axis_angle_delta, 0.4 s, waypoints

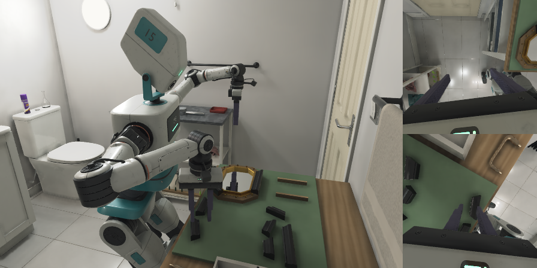R 301 -325 77, -1 0 -100, -98 -17 1, 42. L 390 380 182, 0 0 -100, 0 -100 0, 124. Base. Camera 415 -1050 642, -14 92 -36, 99 14 -1

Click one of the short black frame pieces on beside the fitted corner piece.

right position: 0.0 0.0 0.0; rotation: 0.07 -1.00 -0.05 0.1
left position: 0.0 0.0 0.0; rotation: -0.14 -0.99 -0.01 0.1
base: -2.9 -0.1 1.1
